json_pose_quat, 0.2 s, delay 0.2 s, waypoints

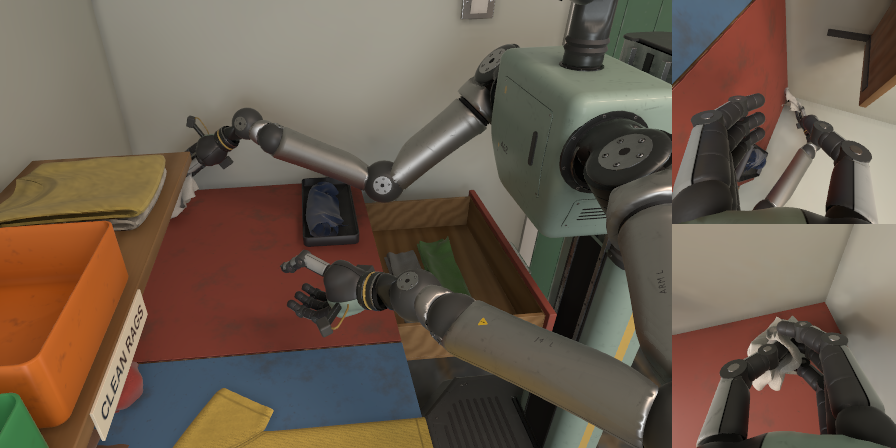R 839 -398 937, 81 -14 -57, -17 -98 0, 0, tips 0 -3 141, 23 2 143, 0 14 147, -23 2 143. L 549 123 963, 75 -58 -30, 30 -11 95, 44, tips 0 32 145, 23 -30 147, 0 -30 147, -23 -30 147. Base. Camera 523 793 1511, -6 -84 -54, -100 9 -3
{"right": {"position": [0.839, -0.398, 0.937], "rotation": [0.040, 0.882, -0.078, 0.464], "gripper": 0.000, "thumb": [0.000, -0.003, 0.141], "index": [0.023, 0.002, 0.143], "middle": [0.000, 0.014, 0.147], "ring": [-0.023, 0.002, 0.143]}, "left": {"position": [0.549, 0.123, 0.963], "rotation": [0.541, 0.707, 0.389, 0.235], "gripper": 0.044, "thumb": [0.000, 0.032, 0.145], "index": [0.023, -0.030, 0.147], "middle": [0.000, -0.030, 0.147], "ring": [-0.023, -0.030, 0.147]}, "base": [0.000, 0.000, 0.000]}

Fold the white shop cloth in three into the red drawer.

{"right": {"position": [0.819, -0.376, 0.977], "rotation": [0.039, 0.873, -0.068, 0.482], "thumb": [0.000, 0.008, 0.135], "middle": [0.000, 0.001, 0.143], "ring": [-0.023, 0.001, 0.142]}, "left": {"position": [0.549, 0.122, 0.962], "rotation": [0.539, 0.709, 0.389, 0.236], "thumb": [0.000, 0.031, 0.145]}}
